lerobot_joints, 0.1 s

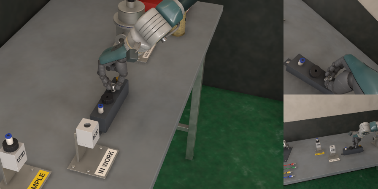R joints 92 48 -109 98 -129 59 -102, 621 -185 73, 0 0 -100, 98 -18 0, 7, tips 15 35 124, 24 56 126, 6 58 125, -10 41 63, -21 39 57. Torso joints 702. Base. Camera 414 776 836, 10 -77 -63, -99 -14 1
{"j1.pos": 92.3, "j2.pos": 47.5, "j3.pos": -109.0, "j4.pos": 98.4, "j5.pos": -129.1, "j6.pos": 58.9, "j7.pos": -102.5, "grip.pos": 7, "thumb_x.pos": 15.3, "thumb_y.pos": 35.2, "thumb_z.pos": 124.4, "index_x.pos": 24.1, "index_y.pos": 56.1, "index_z.pos": 125.7, "middle_x.pos": 6.1, "middle_y.pos": 58.5, "middle_z.pos": 125.2, "ring_x.pos": -9.6, "ring_y.pos": 40.8, "ring_z.pos": 63.2, "little_x.pos": -21.2, "little_y.pos": 39.4, "little_z.pos": 57.2, "t1.pos": 701.8, "forward.pos": 0.0, "left.pos": 0.0, "turn_left.pos": 0.0}

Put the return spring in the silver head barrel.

{"j1.pos": 93.7, "j2.pos": 47.8, "j3.pos": -108.4, "j4.pos": 99.1, "j5.pos": -127.6, "j6.pos": 60.1, "j7.pos": -103.5, "grip.pos": 0, "thumb_x.pos": 15.3, "thumb_y.pos": 38.8, "thumb_z.pos": 123.3, "index_x.pos": 24.0, "index_y.pos": 54.9, "index_z.pos": 125.1, "middle_x.pos": 6.1, "middle_y.pos": 56.2, "middle_z.pos": 124.3, "ring_x.pos": -9.7, "ring_y.pos": 41.0, "ring_z.pos": 63.0, "little_x.pos": -21.0, "little_y.pos": 39.3, "little_z.pos": 57.1, "t1.pos": 701.8, "forward.pos": 0.0, "left.pos": 0.0, "turn_left.pos": 0.0}
